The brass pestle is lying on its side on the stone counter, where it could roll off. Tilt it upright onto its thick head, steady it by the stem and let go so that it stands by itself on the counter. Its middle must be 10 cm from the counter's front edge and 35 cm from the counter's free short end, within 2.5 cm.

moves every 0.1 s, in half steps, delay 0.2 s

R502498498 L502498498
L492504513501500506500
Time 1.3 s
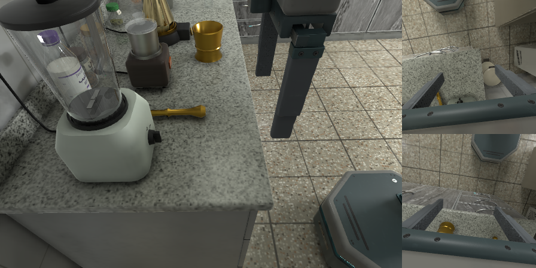C546 R568547426500600500498500400128e615491497 L523557322500600500499500400128e589499268

L476516533500500516492
L456528559501500528500
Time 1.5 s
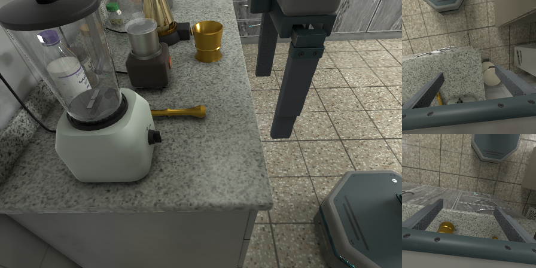C546 R568547426500600500498500400128e615491497 L523557322500600500499500400128e589499268

L442540579499500538481
L432546590501500544500
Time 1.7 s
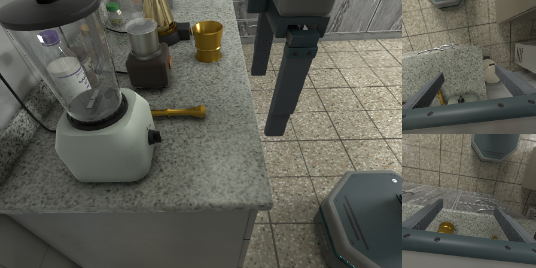C546 R568547426500600500498500400128e614491497 L521559326495600500499500400127e589499269

L428548594500500546484
L426550592502500549500
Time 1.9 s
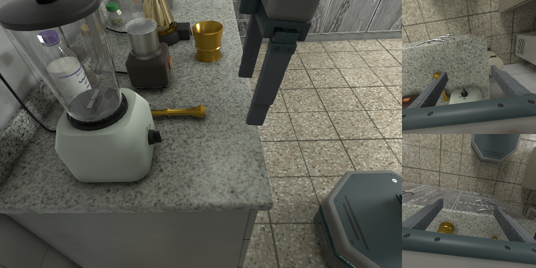C546 R568547426500600500498500400128e614491497 L515563332484599500499500400109e587501272

L426552592502502549481
L424554589502502549500
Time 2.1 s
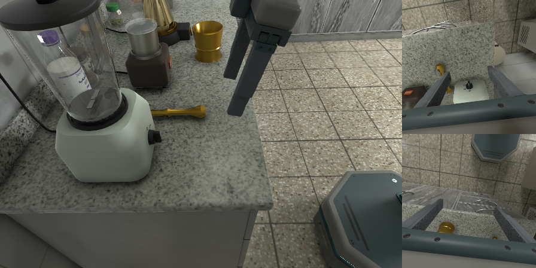C546 R568547426500600500498500400128e614491497 L509567340471596500499499400093e586503276

L425556587502502549484
L423562583502500549500
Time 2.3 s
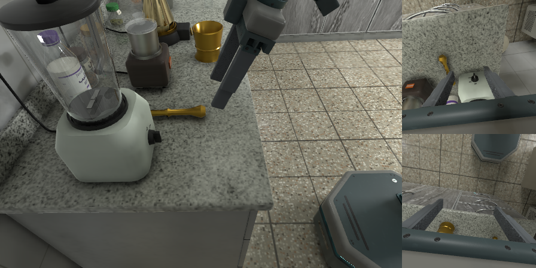C546 R568547426500600500498500400128e614491497 L502572348458591500499500400074e584506280

L424566579502500549497
L425574571500500546500
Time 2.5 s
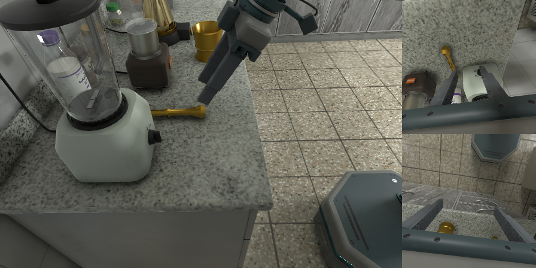C546 R568547426500600500498500400128e614491497 L496577356447584500499500400058e583510285

L426578561501502542500
L436578544502502534500
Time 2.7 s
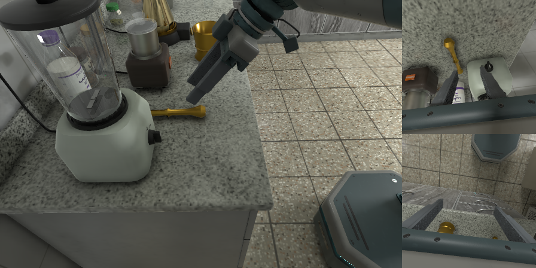C546 R568547426500600500498500400128e614491497 L491581361438579500499500400055e581515292

L448572526501502526500
L466552512
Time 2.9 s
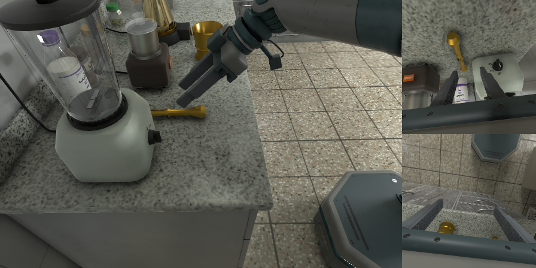C546 R568547426500600500498500400128e614491497 L482590368427569501499500400055e581522299

L484528502501500510500
hold
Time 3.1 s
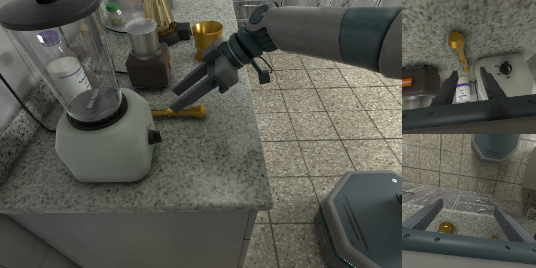C546 R568547426500600500498500400128e614491497 L478596370423564501498500400055e581528304

hold
hold
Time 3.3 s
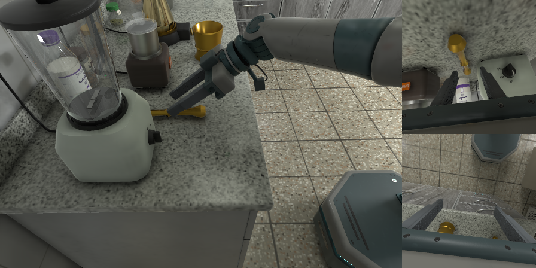C546 R568547426500600500498500400128e614491497 L477598371421562501498500400055e581531306

L502498496500500500500
L498502500
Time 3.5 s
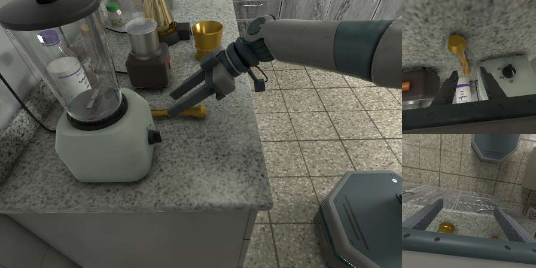C546 R568547426500600500498500400128e614491497 L477598371421561501498500400055e581532306

L489516507
L480532514500500500491
L476542515
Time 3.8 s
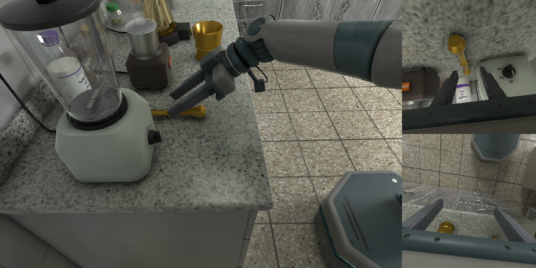C546 R568547426500600500498500400128e614491497 L476598371421561501499500400055e581532306

L478542511500498500491
L483534506
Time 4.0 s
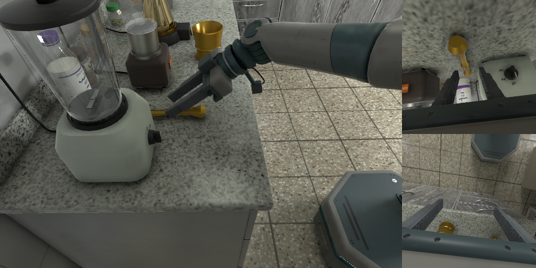C546 R568547426500600500498500400128e614491497 L475601372421561501498500400046e581534309

L490524501
L496514500
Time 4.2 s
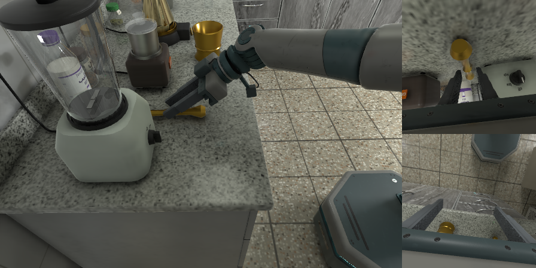C546 R568547426500600500498500400128e614491497 L472605373421562501499500400037e582537314

hold
hold
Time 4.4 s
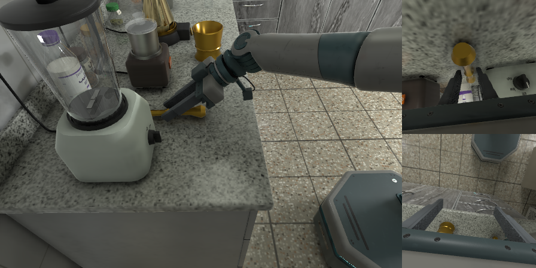C546 R568547426500600500498500400128e614491497 L471608374421562500499500400037e583539317

hold
hold
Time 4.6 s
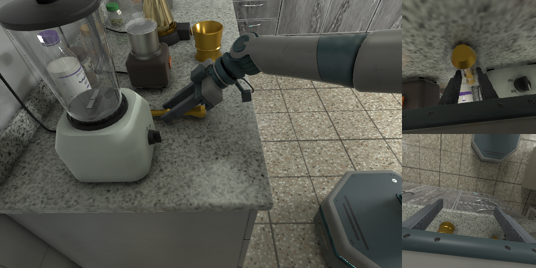C546 R568547426500600500498500400128e614491497 L470608374421562500499500400037e583540318

hold
L504496497
L507496495
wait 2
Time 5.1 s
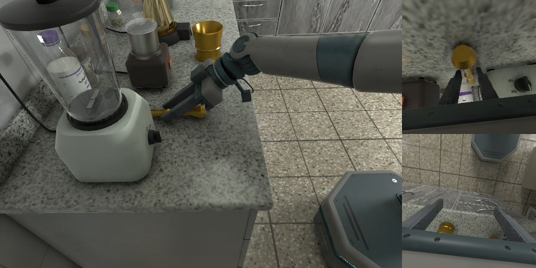C546 R568547426500600500498500400128e614491497 L470609374421562500499500400037e583540318

hold
L504496499500500500496
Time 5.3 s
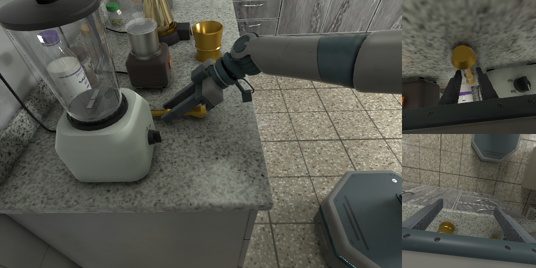C546 R568547426500600500498500400128e614491497 L471608373421562500499500400037e583540317

hold
L504496499500500500496
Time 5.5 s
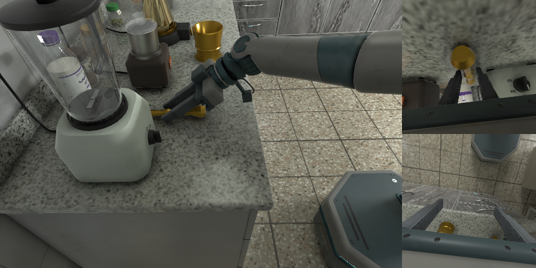C546 R568547426500600500498500400128e614491497 L471608373421562500499500400037e583540317

hold
L502496498500500500496
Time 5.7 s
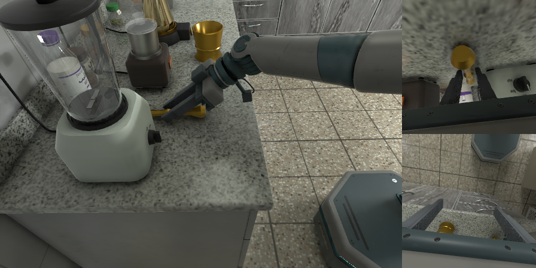C546 R568547426500600500498500400128e614491497 L471608373421562500499500400033e583540317

hold
L502498498500500500496
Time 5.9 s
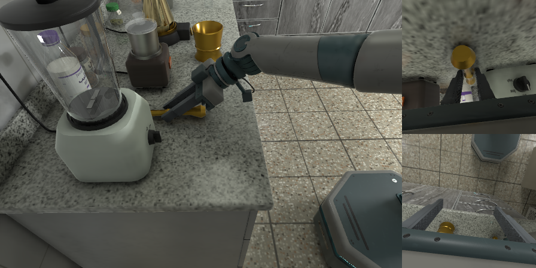C546 R568547426500600500498500400128e614491497 L471608373421562500499500400030e583540317

hold
L504498497500500500496
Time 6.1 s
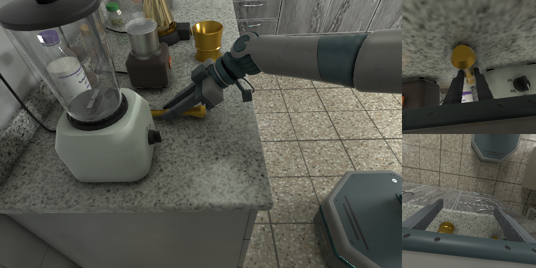C546 R568547426500600500498500400128e614491497 L471608374421562500499500400026e583540317

hold
L504496497
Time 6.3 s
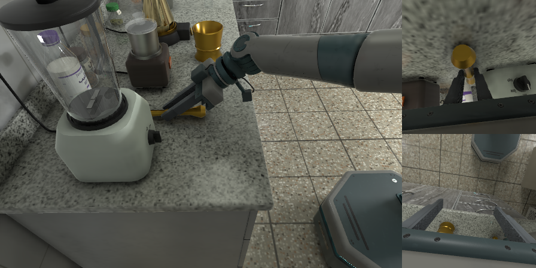C546 R568547426500600500498500400128e614491497 L471608374421562500499500400023e583540317

L506486497
L512472498
L519454496
L527442497
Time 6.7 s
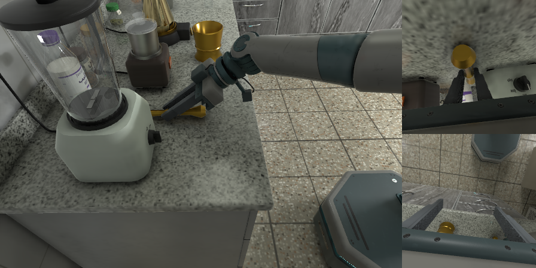C546 R568547426500600500498500400128e614491497 L471608374421562500499500400023e583539317

L537436497
L543436497
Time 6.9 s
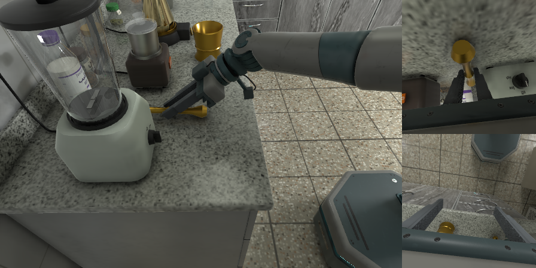C546 R568547426500600500498500400128e614491497 L472606374421562500499500400024e582537315

L549440496
L555446497
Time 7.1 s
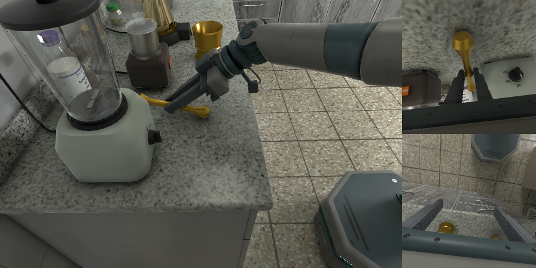C546 R568547426500600500498500400128e614491497 L474600373421562500499500400024e581534311

L563452498
L567458498
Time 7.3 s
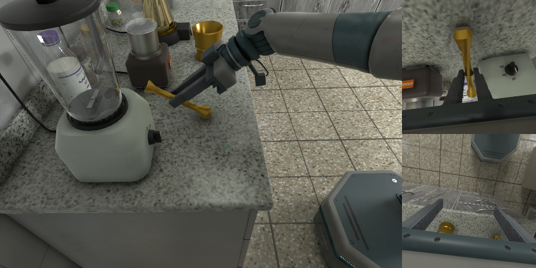C546 R568547426500600500498500400128e614491497 L477597373421562500499500400024e581530307

L571468499
L569476496
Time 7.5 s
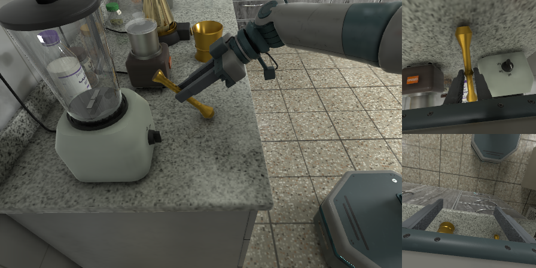C546 R568547426500600500498500400128e614491497 L483591373421562500499500400024e581526303

L565486498
L557496497500500500500
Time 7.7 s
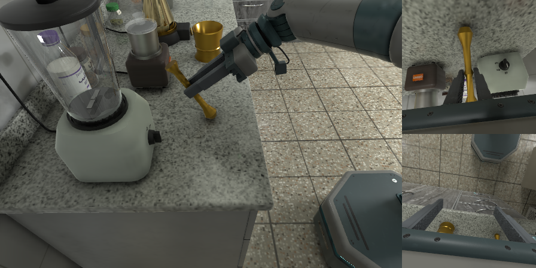C546 R568547426500600500498500400128e614491497 L487589373421562500499500400024e581524300

L547500498
R502498498 L536500498
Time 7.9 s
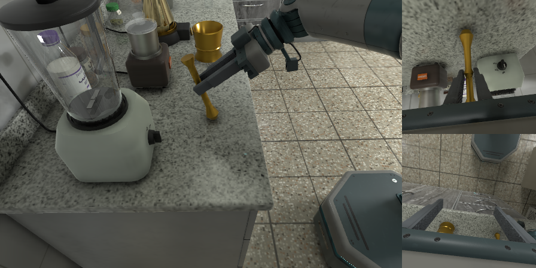C546 R568547426500600500498500400128e614491497 L494587373421561501499500400024e581523297

L524492505
L514484516
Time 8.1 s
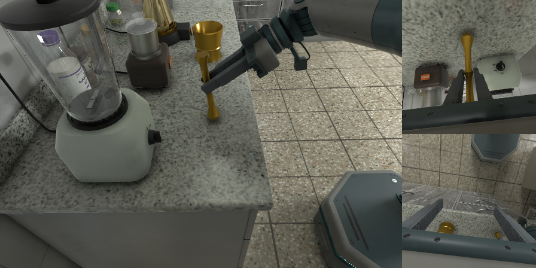C546 R568547426500600500498500400128e614491497 L499587373421561501499500400024e581522296

L511476542
L512472564
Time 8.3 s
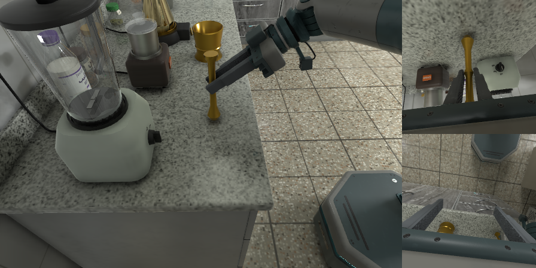C546 R568547426500600500498500400128e614491497 L501587373421561500499500400024e581522295

L516480583
L515488587
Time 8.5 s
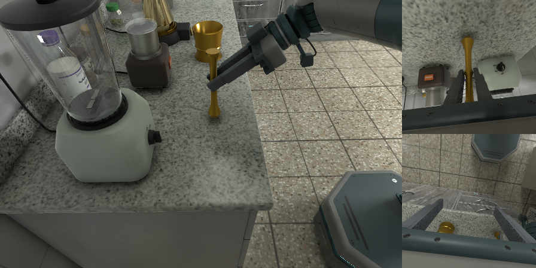C546 R568547426500600500498500400128e614491497 L501586376421562500499500400023e581521298

L514498578
L512502562
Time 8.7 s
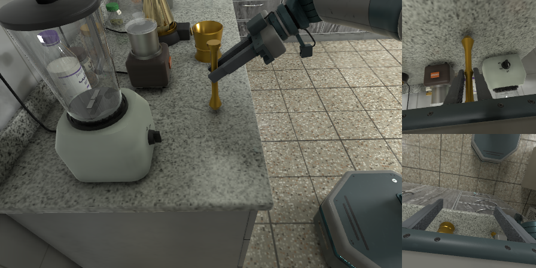C546 R568547426500600500498500400128e615491497 L502584383421562500499500400023e580520304

L509502537
hold
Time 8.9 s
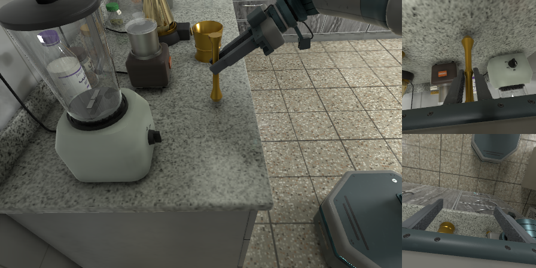C546 R568547427500600500498500400128e615491497 L503584390421562500499499400023e581521311

hold
hold
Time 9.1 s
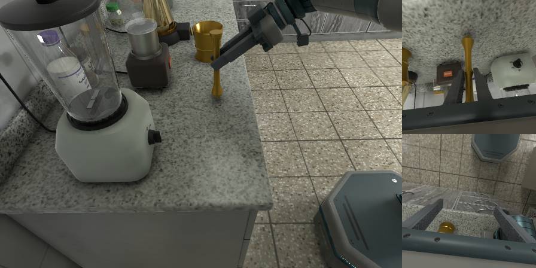C546 R568547427500600500498500400128e614491497 L504585394421562500499500400023e581522315

hold
hold
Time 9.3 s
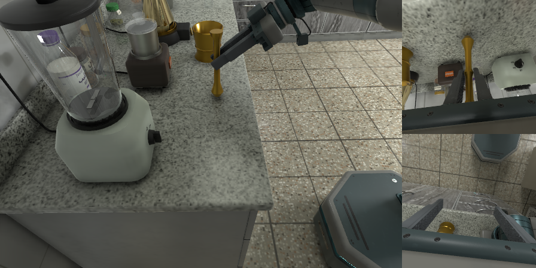C546 R568547426500600500498500400128e614491497 L504585395421562500499500400023e581522315

L502502498510500501500
L502508498518500502500
L502512496518500502500
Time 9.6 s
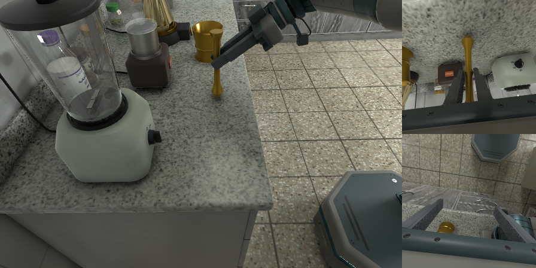C546 R568547426500600500498500400128e614491497 L504585395421562500499500400023e581522315

L504510497
hold
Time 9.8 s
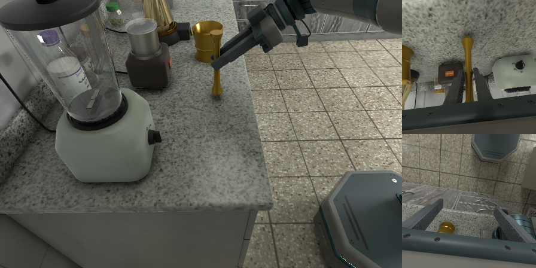C546 R568547427500600500498500400128e614491497 L504585395421561503499504400023e581523314

hold
L504498500
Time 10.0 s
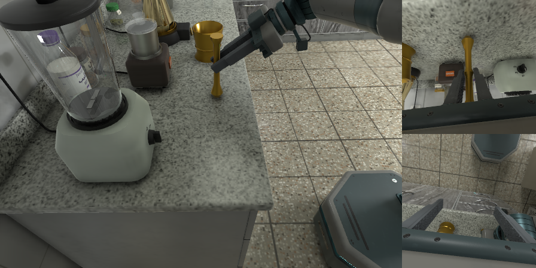C546 R568547426500600500498500400128e614491497 L504587395421561506499508400023e581525312

hold
hold
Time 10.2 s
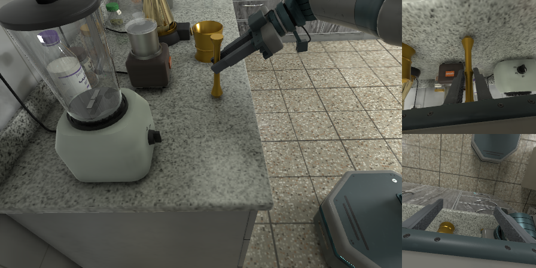C546 R568547426500600500498500400128e614491497 L504587395421561506499508400023e581525312

hold
L502500498500500500521
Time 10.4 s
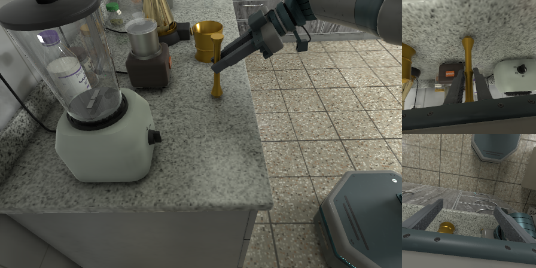C546 R568547426500600500498500400128e614491497 L504587395421561506499508400023e581525312

hold
hold
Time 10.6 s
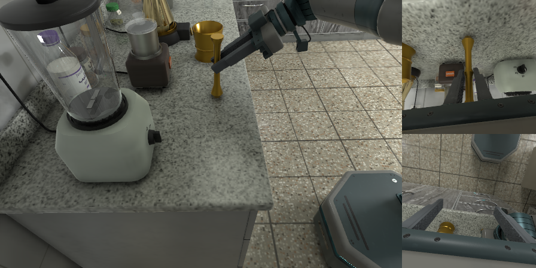C546 R568547426500600500498500400128e614491497 L504587395421561506499508400026e581525312

hold
L513492496502500500530
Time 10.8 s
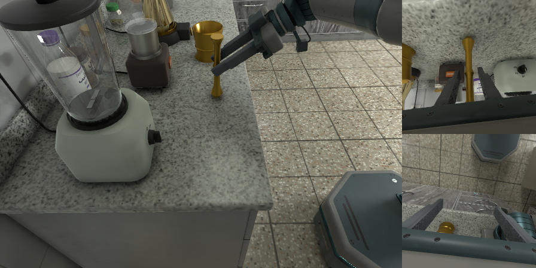C546 R568547426500600500498500400128e614491497 L504587395421561506499508400044e581525312

L533484494
L559470493500500500517
